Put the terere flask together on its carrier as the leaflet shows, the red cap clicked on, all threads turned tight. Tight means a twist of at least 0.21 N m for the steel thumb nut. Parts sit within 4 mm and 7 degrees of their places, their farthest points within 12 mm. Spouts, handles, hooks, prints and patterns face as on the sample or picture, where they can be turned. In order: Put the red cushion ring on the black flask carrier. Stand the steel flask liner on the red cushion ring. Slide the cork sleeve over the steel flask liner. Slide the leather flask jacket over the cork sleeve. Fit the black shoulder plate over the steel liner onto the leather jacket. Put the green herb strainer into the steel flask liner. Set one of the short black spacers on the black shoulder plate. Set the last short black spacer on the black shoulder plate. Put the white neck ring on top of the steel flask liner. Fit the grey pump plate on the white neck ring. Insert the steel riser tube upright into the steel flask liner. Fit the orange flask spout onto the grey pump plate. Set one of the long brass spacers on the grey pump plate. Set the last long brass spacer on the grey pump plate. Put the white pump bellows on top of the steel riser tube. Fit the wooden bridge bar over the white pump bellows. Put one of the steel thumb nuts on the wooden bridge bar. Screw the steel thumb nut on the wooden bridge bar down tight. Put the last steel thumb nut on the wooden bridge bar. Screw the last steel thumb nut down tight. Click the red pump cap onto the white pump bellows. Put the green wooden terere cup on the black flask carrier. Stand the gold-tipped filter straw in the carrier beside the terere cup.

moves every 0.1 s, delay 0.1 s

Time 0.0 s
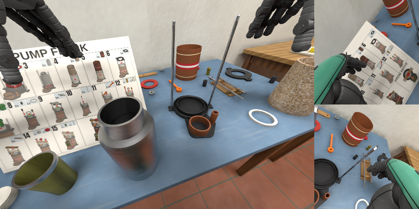C540 R551511306501600500514500599096t515488623i521606624m504606625r487607622l472604602e610502238 L452513299500600499486499401096t515512623i521394624m504394625r487393622l472396602e381511253 E509514

hold
R500498499 L500498499
R500493498e499499503 L500494498e501497502
R500488498501500500500e499497504 L500488498501500500500e501493502
R500483498e498491502 L499484498e501488500
R500481498e498486500 L500481498e501484498
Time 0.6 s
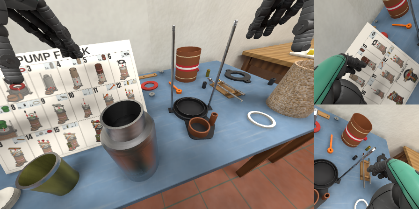C539 R551511307501600500514500599096t515488623i521606624m504606625r487607622l472604602e610504239 L453513300500600500486500401096t515512623i521394624m504394625r487393622l472396602e382513254 E509514

R500478498e496484500 L500478499e501481499
R499474499e495482500 L500474499e502478499
R500476499e495482500 L500475499e502479498
R500480500e497483498 L500480499501500500500e501482497
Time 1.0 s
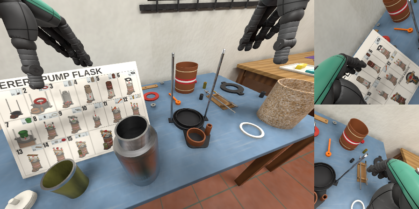C536 R552513312501600501515499599096t515488623i521606624m504606625r487607622l472604602e609509245 L454516306500600500485500401096t515512623i521394624m504394625r487393622l472396602e384517260 E509514

R500482500e498482496 L500482500e500482495
R500482500501500500500e498482496 L500482500e500481495
R500481499e498482496 L500481500e500479495
R500479499e497478495 L500478500e500477494
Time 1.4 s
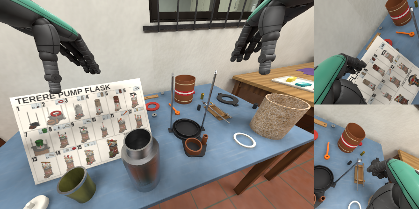C532 R553517317501600501515499599096t515488623i521606624m504606625r487607622l472604602e608513250 L454519311500600501485501401096t515512623i521394624m504394625r487393622l472396602e385520265 E509514

R500479500e496478496 L500478499e500477494
R500478500e496479496 L500478500e500478495
R500479501e496478496 L500479501e501477495
R500479500e496478495 L500479500e501476495
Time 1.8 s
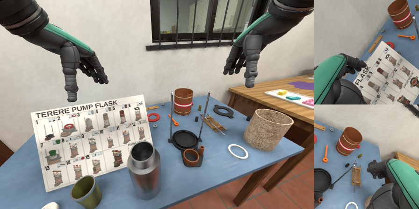C529 R554521324501600501515499599096t515488623i521606624m504606625r487607622l472604602e608518254 L456524318500600501485501401096t515512623i521394624m504394625r487393622l472396602e386524270 E509514

R500478500e496478496 L500478500e501477495
R500479500e496479496 L500478500e501478496
R500479500e496479496 L500478500e501478496
R500478500e496479497 L500478500e501477496
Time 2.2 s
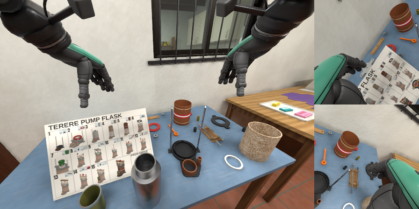C525 R555525330501600501515499599096t515488623i521606624m504606625r487607622l472604602e607522259 L457527325500600501485501401096t515512623i521394624m504394625r487393622l472396602e388527275 E509514

R500477500e495479497 L500478500e502477496
R500481500e496482498 L500481500e502481498
R500482501e496483498 L500481501499500500500e502482498
R501483501500500500500e496483498 L501482501e501482498
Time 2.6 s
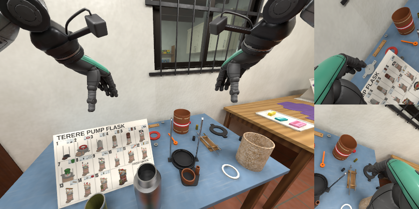C523 R556528336501600501515499599096t515488623i521606624m504606625r487607622l472604602e606525263 L458530330500600501485501401096t515512623i521394624m504394625r487393622l472396602e389530278 E509514

R501482500e496483498 L500482500e501482497
R500482500e496483498 L500482500e501483498
R500481500500500500500e496483499 L500481500e502484499
R500482500e496484499 L500482500e501484499
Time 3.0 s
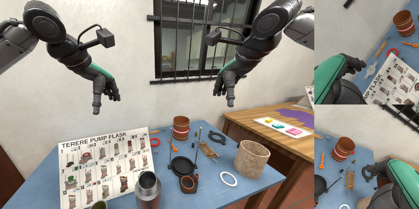C521 R557529340501600501515499599096t515488623i521606624m504606625r487607622l472604602e606527266 L458532335499600500485500401096t515512623i521394624m504394625r487393622l472396602e391531282 E509514

R500481500e496483499 L500481501e502483499
R500482501e496483499 L500481501e501483499
R500482501500500500500e496484500 L500481500e502483499
R500483500e496485500 L500483500e502484499
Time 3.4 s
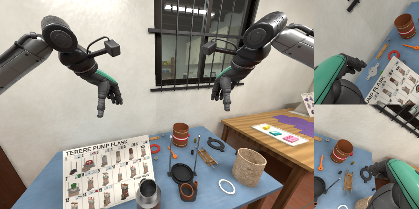C519 R558531344501600501515499599096t515488623i521606624m504606625r487607622l472604602e605529269 L459533339500600500485500401096t515512623i521394624m504394625r487393622l472396602e393534285 E509514

R500484500e496487501 L500484500e502486501
R500485501e496489502 L500485501e503488502
R500487501499500500500e496490502 L500486501e503489502
R500491500e497494502 L500491501499500500500e502493501
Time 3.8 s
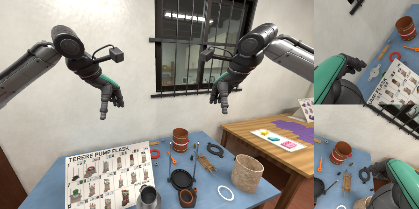C517 R558532347500600501515499599096t515488623i521606624m504606625r487607622l472604602e603532272 L459534342499600500485500401096t515512623i521394624m504394625r487393622l472396602e394536288 E509514

R500495500e498498501 L501495500
Re499502501 L501498500
hold
R501499500e498503501 Le502503501
